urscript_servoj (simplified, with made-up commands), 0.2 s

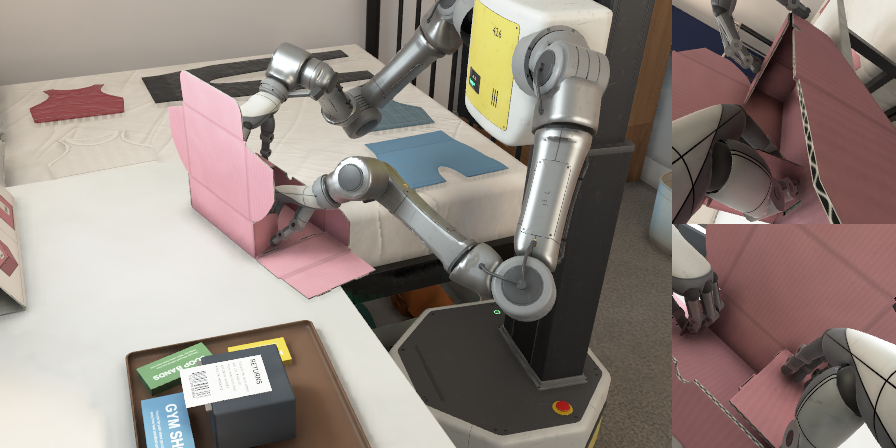R joints 31 24 -30 123 29 -79 19, 614 -59 865, 20 16 -97, 76 60 26, 98, tips 9 -7 134, 25 107 136, 7 107 135, -11 102 131. L joints 19 37 -36 126 19 -60 0, 598 147 798, 48 5 -88, -56 79 -26, 0, tips 18 -49 132, 20 -61 136, 6 -60 136, -11 -61 131. Torso joints 630. Base. Camera 779 1400 1578, -20 -84 -51, -97 23 1
right: servoj([0.5414, 0.4104, -0.5182, 2.1412, 0.5068, -1.3845, 0.3241])
right: rq_move(15)
right: set_thumb([0.009, -0.007, 0.134])
right: set_index([0.025, 0.107, 0.136])
right: set_middle([0.007, 0.107, 0.135])
right: set_ring([-0.011, 0.102, 0.131])
left: servoj([0.3298, 0.6433, -0.6197, 2.1971, 0.3347, -1.0540, -0.0025])
left: rq_move(255)
left: set_thumb([0.018, -0.049, 0.132])
left: set_index([0.020, -0.061, 0.136])
left: set_middle([0.006, -0.060, 0.136])
left: set_ring([-0.011, -0.061, 0.131])
set_torso([0.630])
set_base([0.000, 0.000, 0.0000])

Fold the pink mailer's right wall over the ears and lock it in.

right: servoj([0.5810, 0.4535, -0.5035, 2.1109, 0.6513, -1.3960, 0.2474])
right: rq_move(12)
right: set_thumb([0.009, -0.008, 0.134])
right: set_index([0.025, 0.109, 0.135])
right: set_middle([0.007, 0.109, 0.135])
right: set_ring([-0.011, 0.109, 0.131])
left: servoj([0.3189, 0.6373, -0.6221, 2.1715, 0.3353, -1.0342, -0.0063])
left: set_thumb([0.021, -0.074, 0.119])
left: set_index([0.021, -0.041, 0.127])
left: set_middle([0.006, -0.049, 0.130])
left: set_ring([-0.011, -0.057, 0.129])
set_torso([0.629])
set_base([0.000, 0.000, -0.0001])
